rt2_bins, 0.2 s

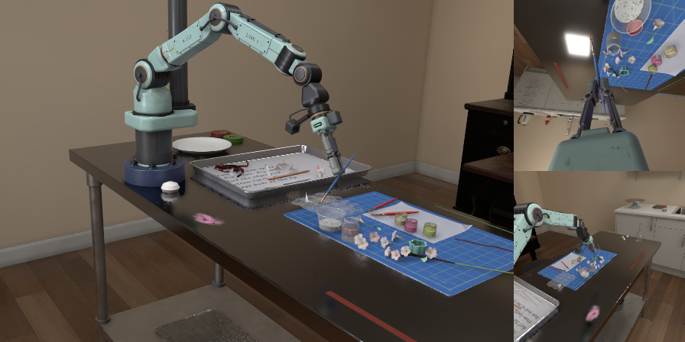R 590 119 162, 51 1 -86, -35 92 -20, 5. Camera 1369 -658 472, -77 57 -29, 59 81 3

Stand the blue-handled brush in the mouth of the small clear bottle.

0 139 139 127 153 113 118 255
